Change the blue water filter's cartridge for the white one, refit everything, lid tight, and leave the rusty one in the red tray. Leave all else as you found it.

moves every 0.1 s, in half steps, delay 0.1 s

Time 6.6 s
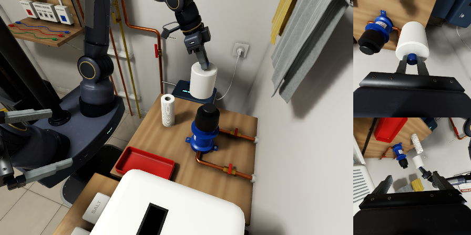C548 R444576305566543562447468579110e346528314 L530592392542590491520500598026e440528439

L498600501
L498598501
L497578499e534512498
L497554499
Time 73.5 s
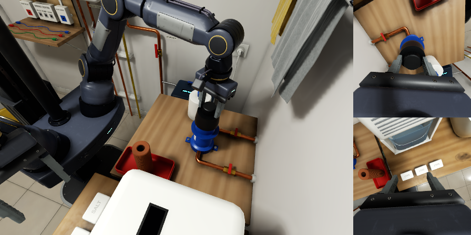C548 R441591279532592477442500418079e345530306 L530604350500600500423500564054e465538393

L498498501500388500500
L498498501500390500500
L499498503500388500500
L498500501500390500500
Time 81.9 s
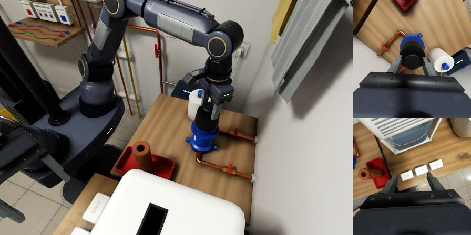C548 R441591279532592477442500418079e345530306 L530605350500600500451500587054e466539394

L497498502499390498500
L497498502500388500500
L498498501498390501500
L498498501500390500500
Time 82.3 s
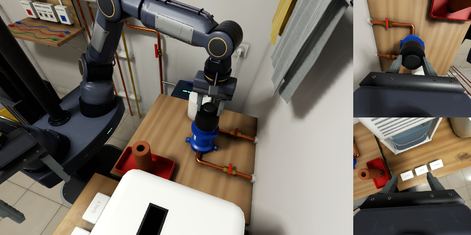C548 R441591279532592477442500418079e345530306 L530605350500600500403500524054e463538390

L499500503500390500500
L498500501499392498500
L499498503499390498500
L498498501500412500500
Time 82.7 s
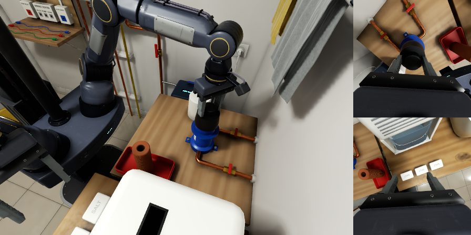C548 R441591279532592477442500418079e345530306 L530605350500600500416500446054e461539386

L498498501500458500500
L498498501500490500500
hold
L499500503500500500476
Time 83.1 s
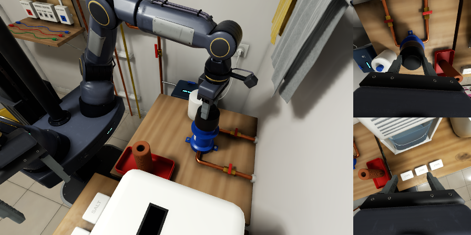C548 R441591279532592477442500418079e345530306 L530604350500600500444500417054e459539383

hold
hold
hold
hold
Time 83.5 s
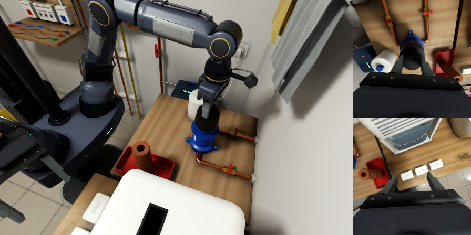C548 R441591279532592477442500418079e345530306 L530605350500600500444500417043e460539383

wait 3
L499498503500528500500
L499498503500558500500
L499498503500582500500
L499498503500596500500
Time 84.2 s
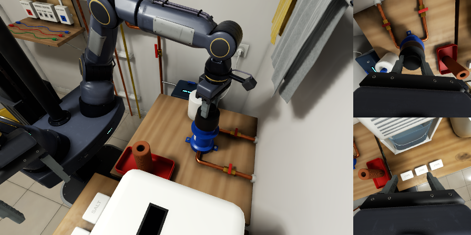C548 R441591279532592478442500418079e345530306 L530605350500600500428500430042e460539385

L499498503500604500500
L499498503500604500500
L499498503500608500500
L499498503500608500500
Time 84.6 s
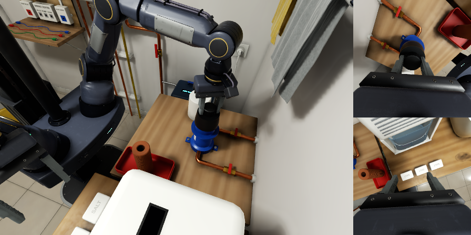C548 R441591279532592478442500418079e345530306 L530605350500600500400500497042e462538389

L499498503500604500500
L499498503500604500500
L499498503500608500500
L501498502500606500500
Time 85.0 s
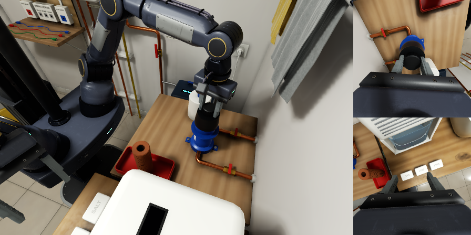C548 R441591279532592478442500418079e345530306 L530605350500600500428500569042e465538393

L501498502500604500500
L501498502500604500500
L501498502500604500500
L501498502500606500500
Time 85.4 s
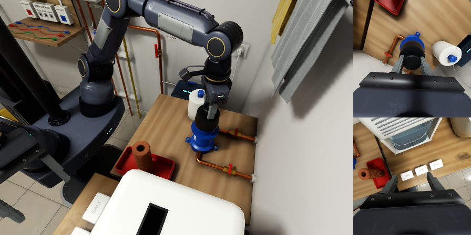C548 R441591279532592477442500418079e345530306 L530605350500600500497500600042e467539397

L501498502500606500500
L501498502500606500500
L501498502500606500500
L500498500500606500500
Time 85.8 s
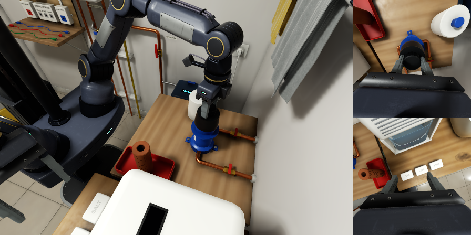C548 R441591279532592477442500418079e345530306 L530605350500600500568500573042e470540400

L500498500500606500500
L500498500500608500500
L500498500500606500500
L500498500500606500500
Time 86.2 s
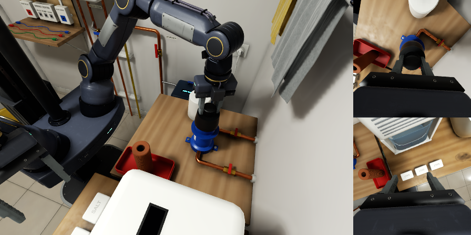C548 R441591279532592477442500418079e345530306 L530605350500600500600500503042e473542403

L500498500500604500500
L500498500500604500500
L500498500500604500500
L498498501500604500500
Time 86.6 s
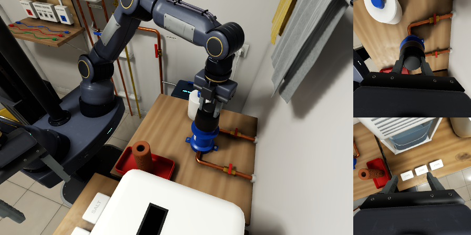C548 R441591279532592477442500418079e345530306 L530605350500600500573500431042e475543406

L498498501500604500500
L498498501500602500500
L498498501500594500500
L498498501500584500500
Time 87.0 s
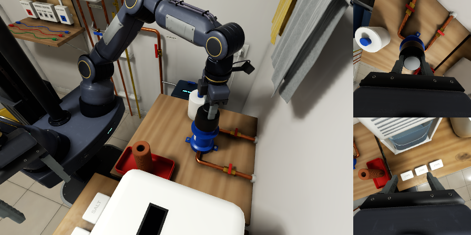C548 R441591279532592477442500418079e345530306 L530605350500600500504500400042e478545408

L498498501500570500500
L498498501500558500500
L498498501500548500500
L497498502500546500500
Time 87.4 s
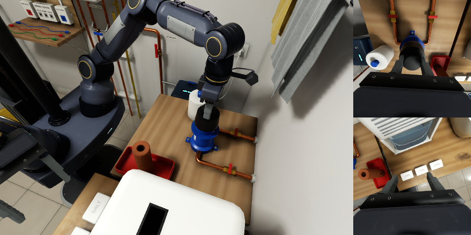C548 R441591279532592477442500418079e345530306 L530605350500600500456500410043e479547409

L497498502500536500500
L497500502500526500500
L499500503500516500500
hold
